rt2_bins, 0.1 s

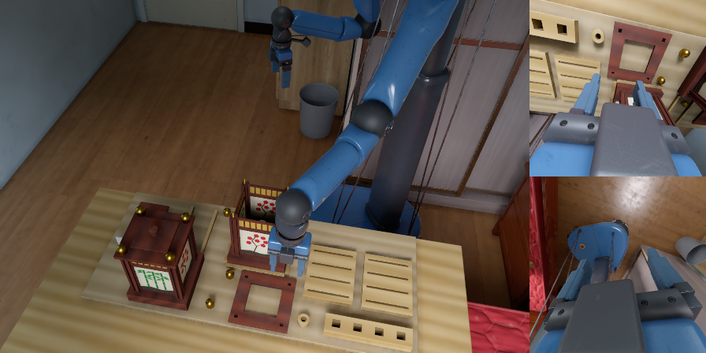R 311 -225 983, 1 0 -100, 0 -100 0, 94. L 562 515 957, 3 2 -100, 86 -51 2, 56. Base. Camera 814 1092 1940, -22 -65 -72, -95 32 0

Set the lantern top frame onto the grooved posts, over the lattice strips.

0 128 128 128 128 128 128 0 128 129 127 127 130 127 104 128 128 128
